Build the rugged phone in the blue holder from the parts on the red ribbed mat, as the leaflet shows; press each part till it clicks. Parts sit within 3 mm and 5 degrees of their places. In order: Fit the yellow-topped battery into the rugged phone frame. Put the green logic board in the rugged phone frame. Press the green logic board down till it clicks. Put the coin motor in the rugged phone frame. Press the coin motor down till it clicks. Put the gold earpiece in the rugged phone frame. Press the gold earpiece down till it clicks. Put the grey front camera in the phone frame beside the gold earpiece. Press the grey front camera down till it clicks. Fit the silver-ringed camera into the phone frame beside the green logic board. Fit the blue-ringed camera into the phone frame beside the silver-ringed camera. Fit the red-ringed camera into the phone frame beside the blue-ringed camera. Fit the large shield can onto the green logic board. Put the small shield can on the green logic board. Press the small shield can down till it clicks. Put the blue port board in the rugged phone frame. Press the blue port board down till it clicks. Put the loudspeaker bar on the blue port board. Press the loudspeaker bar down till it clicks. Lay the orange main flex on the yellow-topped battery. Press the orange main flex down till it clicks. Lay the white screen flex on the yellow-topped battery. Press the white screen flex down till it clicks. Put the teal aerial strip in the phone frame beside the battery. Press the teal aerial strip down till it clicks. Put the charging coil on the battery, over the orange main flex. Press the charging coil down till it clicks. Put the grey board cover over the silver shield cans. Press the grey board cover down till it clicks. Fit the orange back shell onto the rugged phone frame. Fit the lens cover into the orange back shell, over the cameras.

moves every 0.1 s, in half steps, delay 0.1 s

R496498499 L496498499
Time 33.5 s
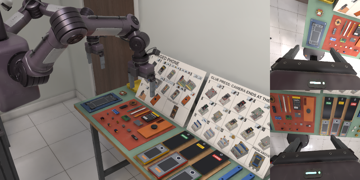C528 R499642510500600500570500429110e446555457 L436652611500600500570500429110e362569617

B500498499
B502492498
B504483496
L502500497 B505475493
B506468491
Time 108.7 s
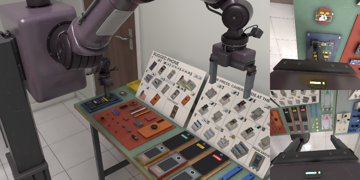C528 R564602432500600500558500418110e503514390 L444708624500600501558501419013e404633545

hold
L494522491
hold
hold
L494512494
L496506495496500502510
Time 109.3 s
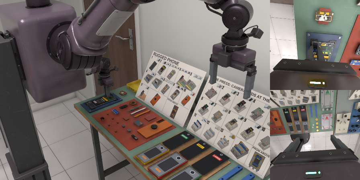C528 R564602432500600500558500418110e503514390 L444708624500600501558501419013e404633545

L496504495497500501505
hold
hold
hold
hold
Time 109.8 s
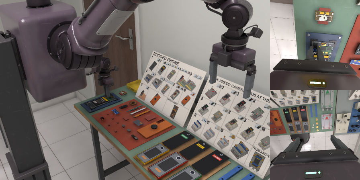C528 R564602433500600500558500418110e503514390 L444708624500600501558500419013e404633545

hold
hold
hold
hold
hold
L498498496
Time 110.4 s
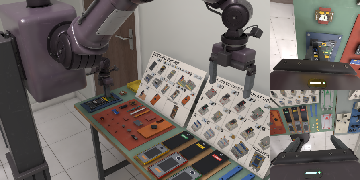C528 R564602433500600500558500418110e503514390 L444708624500600501558500419018e404633545

L498490499
L500482500
L498480496500500500508
L496482476
L496484455
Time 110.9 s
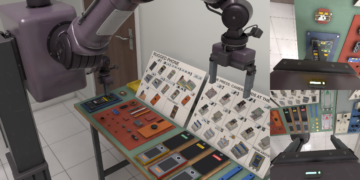C528 R564602433500600500558500418110e503514390 L444706624500600500558500419018e404633544

L496490428
L498496408500502500500
L496500400
L496500400
L495500401
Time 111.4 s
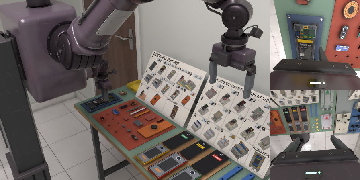C528 R564602432500600500558500418110e503514390 L444703601500600501558500418026e398638526

L495500401
L495502401
L497502402
L496500411
L495500423497502501500
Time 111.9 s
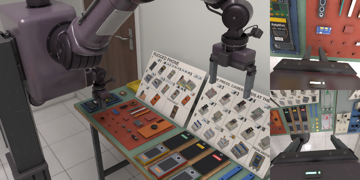C528 R564602432500600500558500418110e503514390 L443703573500600501558501418026e385637507

L497500450
L499500473
L498500489
hold
hold
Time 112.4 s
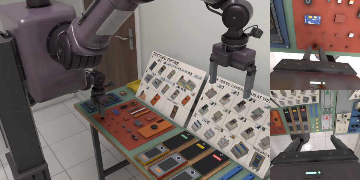C528 R564602433500600500558500418110e503514390 L443703563500600500557500418026e378635502

hold
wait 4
L496500502
hold
hold
hold
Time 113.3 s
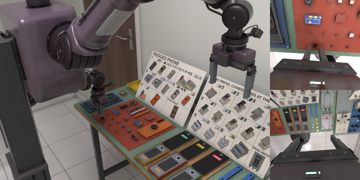C528 R564602432500600500558500418110e503514390 L443703563500600499557500418026e378635502

L500510500501500498500
L500520500
L497522501
L499516502
L499512502
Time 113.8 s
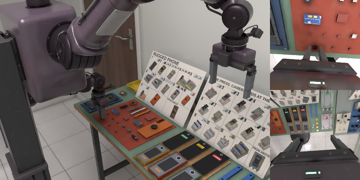C528 R564602432500600500558500418110e503514390 L443707563500600500557500418026e378635503

L497508501
hold
hold
L497500501500500500482
hold
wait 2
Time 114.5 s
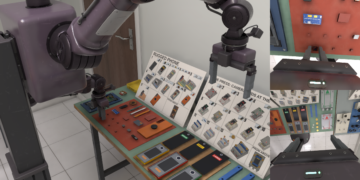C528 R564602432500600500558500418110e503514390 L443709563500600500557500418026e378635503

hold
hold
L498498499
L498488499
L498480503
L499474523
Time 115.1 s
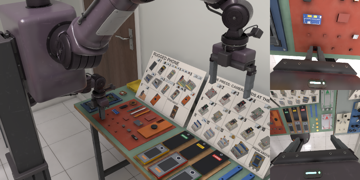C528 R564602432500600500558500418110e503514390 L443708563500600500557500418015e378635503

L501472546
L504480574
L506492597500498500500
L507498607
L504498608
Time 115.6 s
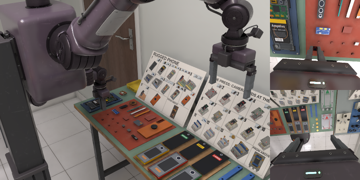C528 R564602432500600500558500418110e503514390 L444702579500600500557500418015e388638509

L504498608
L505498606503498499500
L504500603
L504502600
L503506590
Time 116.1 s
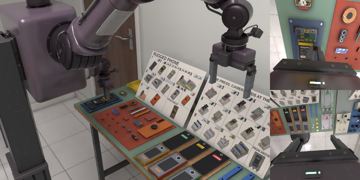C528 R564602433500600500558500418110e503514390 L446703609500600500558500419015e400637531

L503508576
L502506549
L500502526
hold
hold
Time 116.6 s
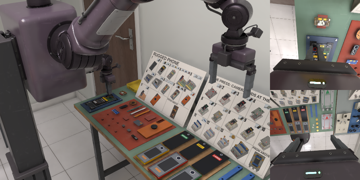C528 R564602433500600500558500418110e503514389 L447705626500600500558500419015e406632547

L498500499
hold
hold
hold
L498498499
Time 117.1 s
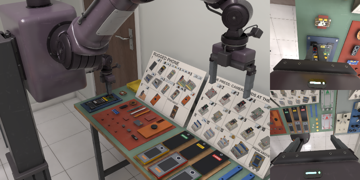C528 R564602433500600500558500418110e503514390 L447705626500600501558501419015e406632547

hold
hold
hold
hold
hold
L499498497
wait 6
L498504499498500499500
L497508501
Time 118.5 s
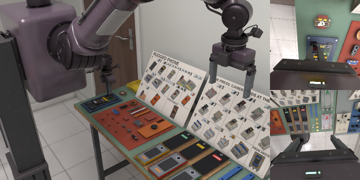C528 R564602433500600500558500418110e503514390 L447705626500600501558501419015e406632547

L497510501
L496510499
L497510498
L498510496
L498510496
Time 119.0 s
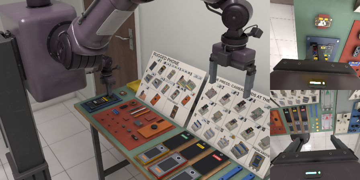C528 R564602433500600500558500418110e503514390 L447708626500600500558500419015e406631548

L498512496
L496518495
L495520492
hold
hold
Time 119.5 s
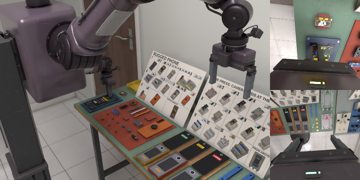C528 R564602432500600500558500418110e503514390 L447708626501600501558500419015e406631549

L496512495
L498506496497500501510
L498504496497500501505
hold
hold
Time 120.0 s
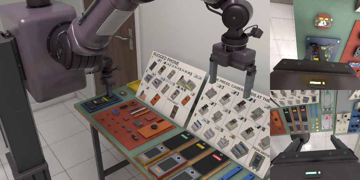C528 R564602433500600500558500418110e503514390 L447708626500600500559500419024e406631549

hold
hold
L497502498
L498496499
L498490499
L498482499
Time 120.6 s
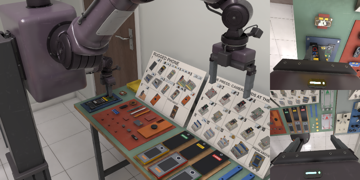C528 R564602433500600500558500418110e503514390 L447708626500600499558499419020e406631549

L499480494500500500510
L507484471
L519490445
L527496422
L530498410
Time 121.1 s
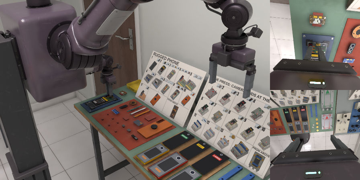C528 R564602433500600500558500418110e503514390 L449704620500600499558499419020e405634543

L532500404
L532500404
L531500405
L531500405
L531500405
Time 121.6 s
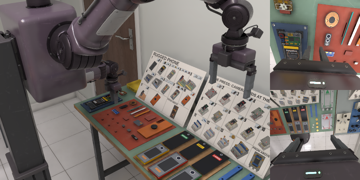C528 R564602432500600500558500418110e503514390 L459704594500600500558500419030e400638526

L531500405
L531500405
L532500406
L532500406
L531500405
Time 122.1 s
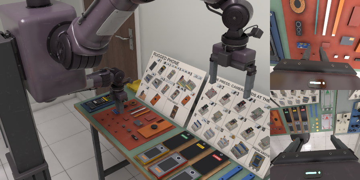C528 R564602432500600500558500418110e503514390 L468704568500600500558500419030e394639517

L529500407500502500500
L531498408
L527498415
L523498424
L516500446
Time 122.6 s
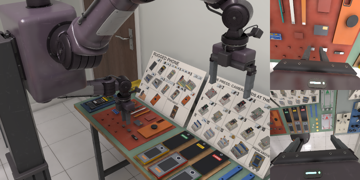C528 R564602432500600500558500418110e503514390 L477704542500600500558500418030e391639517

L510500470
L503498488
L499498497
hold
hold
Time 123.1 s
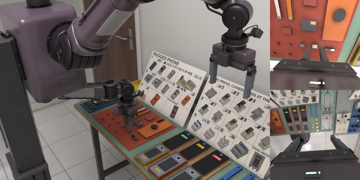C528 R564602433500600500558500418110e503514390 L480704534500600500558500418030e392639517

hold
L497510501501498498500
L496520499
L496520499500498500500
L497514501
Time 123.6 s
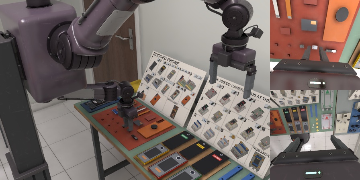C528 R564602432500600500558500418110e503514390 L480707534500600500559500419030e392639517

L499510502
L497506501
L497502501
hold
L497500501498500499480
hold
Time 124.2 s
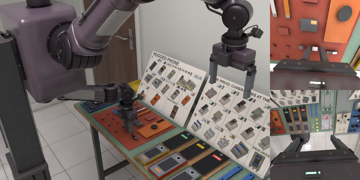C528 R564602432500600500558500418110e503514390 L480709534500600500559500419030e392639516

hold
hold
hold
hold
L497494501
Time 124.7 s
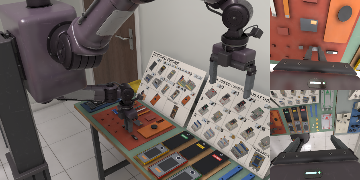C528 R564602432500600500558500418110e503514390 L480709534500600499559499419019e392639516

L497486501
L495476508
L490470522
L482476546
L470486571
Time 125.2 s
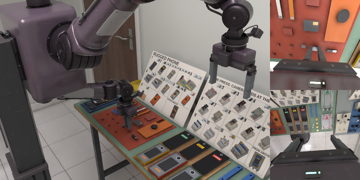C528 R564602432500600500558500418110e503514390 L480705536501600500559499419019e391639516

L465496587
L465498594
L465500594
L463500593
L463498593
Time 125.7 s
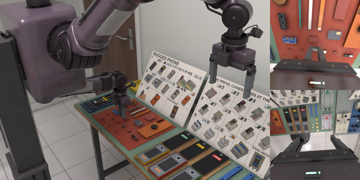C528 R564602433500600500558500418110e503514390 L471703560501600499559499419019e392639515

L465498594
L465500594
L463500593502502501500
L463498593
L465498594
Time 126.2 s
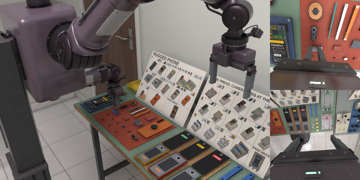C528 R564602432500600500558500418110e503514390 L461703585500600499558499419019e398638521

L464502591
L465504590
L469506580
L473508571
L479508551
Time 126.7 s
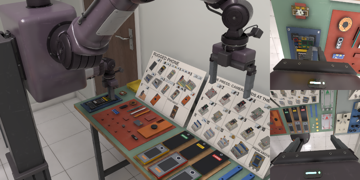C528 R564602433500600500558500418110e503514390 L453704608500600499558499419019e403636535

L486504529
L492502512
hold
hold
hold
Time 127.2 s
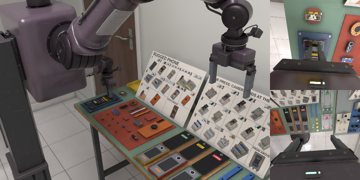C528 R564602433500600500558500418110e503514390 L449706618500600500558500419019e405634541

hold
hold
L497498501
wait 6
L500504500
L500510500501500498500
L498512499
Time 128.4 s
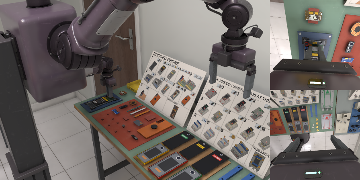C528 R564602433500600500558500418110e503514390 L449706618500600500558500419019e405634541

L497512498
L497512498
L495514497
L496518495
L494522494
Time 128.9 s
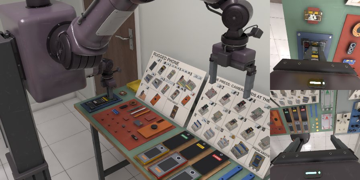C528 R564602432500600500558500418110e503514390 L449708618501600501558500419019e404634541

hold
hold
L496514495
L497506498497500501510
L497504498497500501505
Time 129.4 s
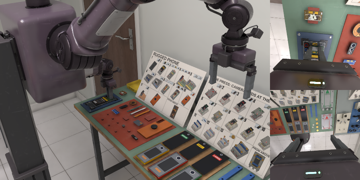C528 R564602432500600500558500418110e503514390 L449708618501600501558500419019e404634541

hold
hold
hold
hold
hold
L497498498
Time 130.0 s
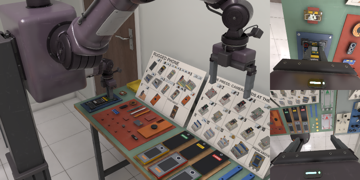C528 R564602432500600500558500418110e503514390 L449708618500600500558500419024e404634541

L497492501
L499482502
L501478496
L506484468
L517492442
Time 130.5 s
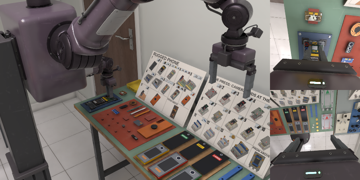C528 R564602433500600500558500418110e503514390 L449705618500600500558500419024e404635540

L525496418
L528498406
L528500402
L528500402
L529500400500502500500
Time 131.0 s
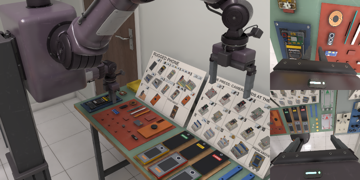C528 R564602432500600500558500418110e503514390 L455704598500600500558500419024e399638525

L528500402
L528500402
L530500403
L530500403
L527500403
